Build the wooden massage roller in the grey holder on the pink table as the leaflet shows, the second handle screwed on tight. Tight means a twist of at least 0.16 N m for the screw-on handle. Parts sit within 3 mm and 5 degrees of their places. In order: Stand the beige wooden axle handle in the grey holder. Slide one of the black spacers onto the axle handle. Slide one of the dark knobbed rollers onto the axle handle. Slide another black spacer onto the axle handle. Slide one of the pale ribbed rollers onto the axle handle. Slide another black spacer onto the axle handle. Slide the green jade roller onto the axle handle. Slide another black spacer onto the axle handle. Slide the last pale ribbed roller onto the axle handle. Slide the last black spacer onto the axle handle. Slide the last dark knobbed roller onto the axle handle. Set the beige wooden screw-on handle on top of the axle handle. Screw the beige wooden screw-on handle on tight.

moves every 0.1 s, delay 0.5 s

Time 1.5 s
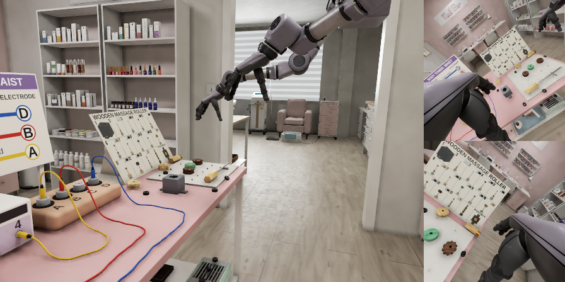C510 R498537622500600500406500534096t515488623i526605624m505606625r484606622l460602603e602472617 L530506497500600500594500466096t515512623i526395624m505394625r484394622l460398603e607431432

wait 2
Rr501490501l500498501
Rr504458494l505476507
Rr505438467l511447495
Rr503452447l512441467
Rr501481459l507465454
Rr500497479l501492468
Rr500500492l499502486
Rr500500496l500501494
Rt500504501i500497501m500496500 L505502503500502502500
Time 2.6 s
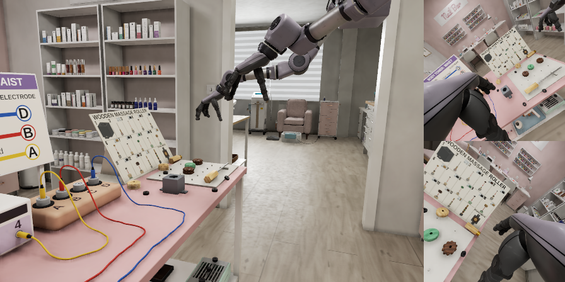C510 R498537622500600500406500534096t515488623i526605624m505606625r489542588l472546595e602472617 L530506496500600500594500466096t515512623i526395624m505394625r484394622l460398603e607431432

Rt500507501i499493501m500493500 L511506508500504505500
Rt500509501i499490501m500490500 L518510514500506507500
Rt500510500i499490500m500490500 L523513519499507509500
Rt500510500i499491500m500490500 L524515522497507510500
Rt500508501i500498500m500496500r500500499l500500499 L524516524495506509500
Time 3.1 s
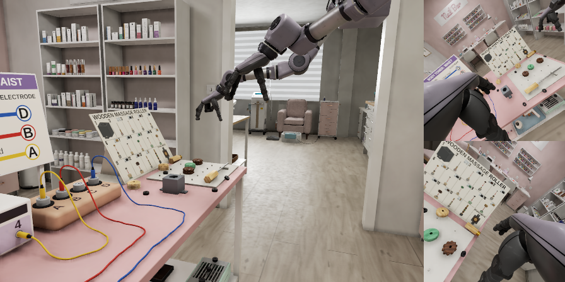C510 R498537622500600500406500534096t515489623i526605625m505605625r489540566l473538560e602472617 L530507497499600500594501465096t515512623i526395624m505394625r484394622l460398603e609433433

Rt500502500r500500499l500499500 L521514524495506508500
Rt500501500i500498500m500498500r500500501l500500501 L516510518496504506500
Rt500508500m500496500r500500499l500500499 L509506511497502504500
Rt499500500i500501500m500499500r500500501l500501500 L505503505
Rt500499500i500499500m500499500 L501501501500501500500
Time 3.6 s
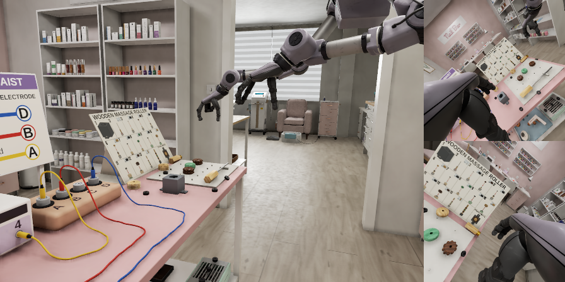C510 R498537622500600500406500534071t515504625i524590626m505591625r489540566l473538559e602472617 L542514507482598497588514454096t515512623i526395624m505394625r484394622l460398603e643462460

Rr500500501
hold
R500500501 L500500500
R500500504501501501500
R499501511503502504500
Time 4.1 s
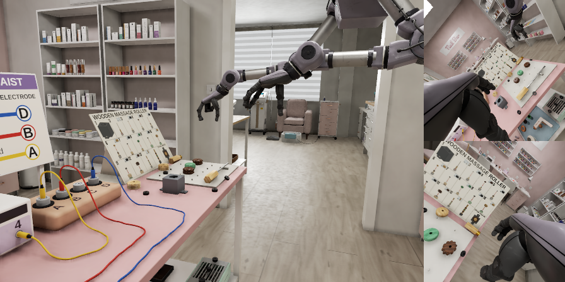C510 R498537623500600500406500534068t515507625i524590626m505589625r489540566l473538559e602472617 L546517512476597493584517449096t515512623i526395624m505394625r484394622l460398603e654468477

R500502519504502507500
R500502527506503509500
R501500533508504512500
R502497538510503515500
R505495543512502517500
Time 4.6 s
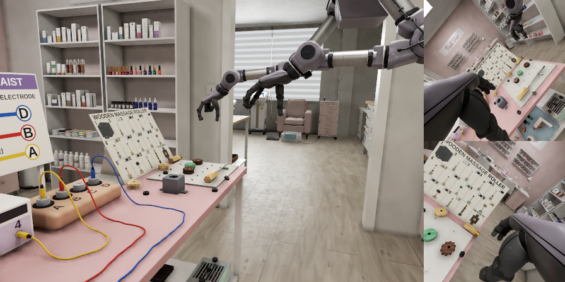C510 R498537625498600502406497535067t515506625i524588626m505588625r489540567l473538560e603472617 L546517512476597493584517449096t515512623i526395624m505394625r484394622l460398603e654468476

R507491543513501519500
R511486542514499521500
R515482537515495521500
R519478532516490522500
R522475524518486521500
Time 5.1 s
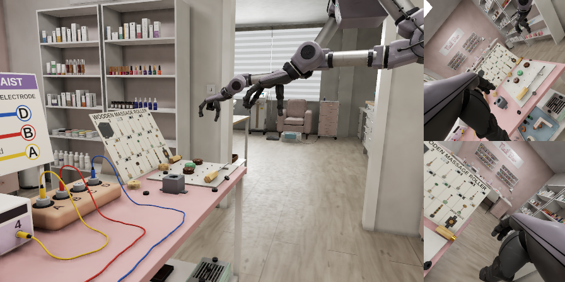C510 R498536644474595519412469537067t515506625i524588626m505588625r489540567l473538560e612477622 L546517512476597493584517449096t515512623i526395624m505394625r484394622l460398603e653468476

R526476515519481519500
R531478504519477516500
R537482493519472513500
R543489483518468509500
R548498477516466504500
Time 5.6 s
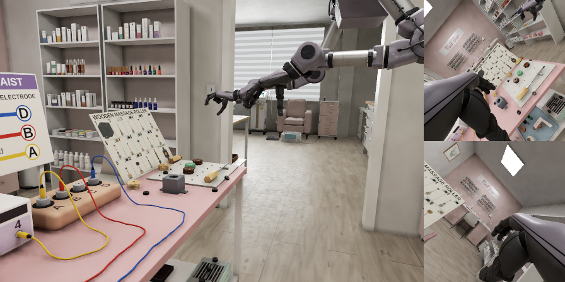C510 R505525664437569537430430511067t515506625i524588626m505588625r489540567l473538560e630483631 L546517512476597493584517449096t515512623i526395624m505394625r484394622l460398603e653468476

R556506473514464499500
R563512472513463495500
R569517475512463491500
R573519479511464488500
R575520485510466485500
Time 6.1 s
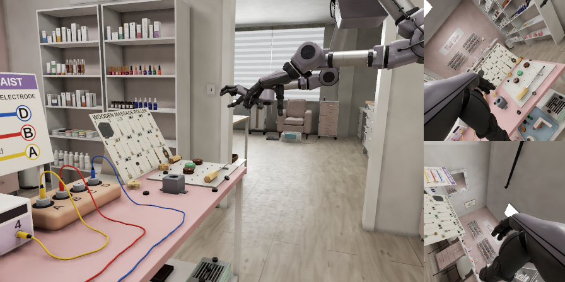C510 R529517656410544508459425449067t515506625i524588626m505588625r489540567l473538560e651483642 L546517512476597493584517449096t515512623i526395624m505394625r484394622l460398603e653468476

R576519491509468483500
R572516498508472482500
R567512503508475482500
R560508506507478483500
R550505508506482485500
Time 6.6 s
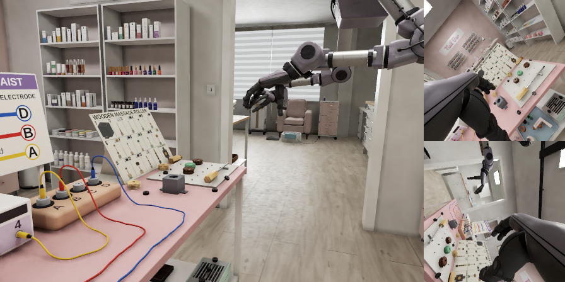C510 R564526643427561468488443419067t515506625i524588626m505588625r489540567l473538560e669477653 L546517512476597493584517449096t515512623i526395624m505394625r484394622l460398603e653468476

R541503508505486488500
R531502507504489490500
R521501505503493493500
R509500503501496497500
hold
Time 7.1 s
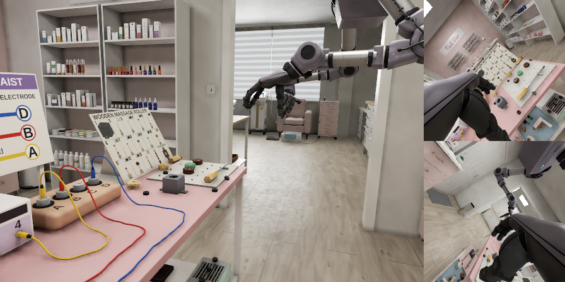C510 R601533644468583455510455411067t515506625i524588626m505588625r489540567l473538560e679471660 L546517512476597493584517449096t515512623i526395624m505394625r484394622l460398603e653468476

hold
hold
hold
B500500501
B502501507
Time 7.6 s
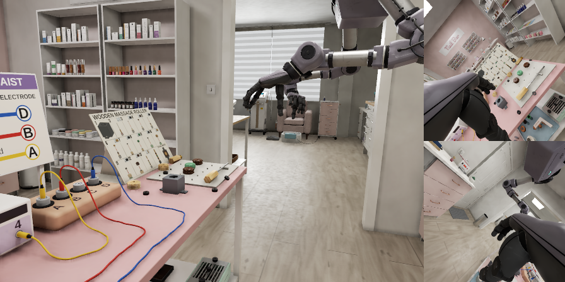C510 R611533646482587455517458411067t515506625i524588626m505588625r489540567l473538560e681469662 L546517512476597493584517449096t515512623i526395624m505394625r484394622l460398603e654468476

B506502516
B510503525
B513504533
B515506542
B518507550
B521508557
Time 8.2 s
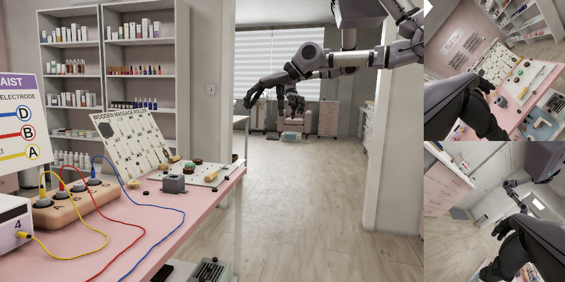C510 R609533645483587455519458411067t515506625i524588626m505588625r489540567l473538560e677469663 L546517510476597493585517451096t515512623i526395624m505394625r484394622l460398603e654468476

B523509563
B525510569
B526511574
B527511576
B528512578
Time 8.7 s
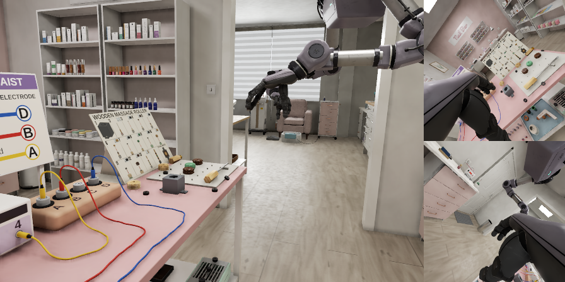C510 R585533638490587452533458416067t515506625i524588626m505588625r489540567l473538560e650469667 L547517494478597489592517466096t515512623i526395624m505394625r484394622l460398603e659468479

B529512580
B529512582
B529512580
B528512577
B526511574
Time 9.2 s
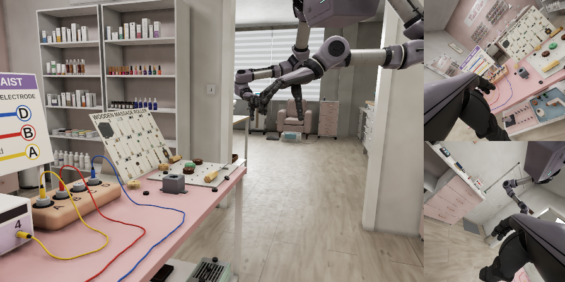C510 R551533618504587452555458428067t515506625i524588626m505588625r489540567l473538560e605469663 L554517469482597483598517493096t515512623i526395624m505394625r484394622l460398603e666468485

B525510572
B524509566
B522509560
B519508553
B517506547
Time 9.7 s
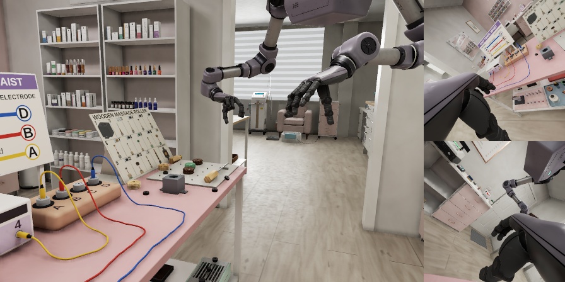C510 R519533582520587456576458450067t515506625i524588626m505588625r489540567l473538560e560469645 L571517443488597478595518525096t515512623i526395624m505394625r484394622l460398603e671468494

B514505538
B511504531
B508503521
B504501512
hold
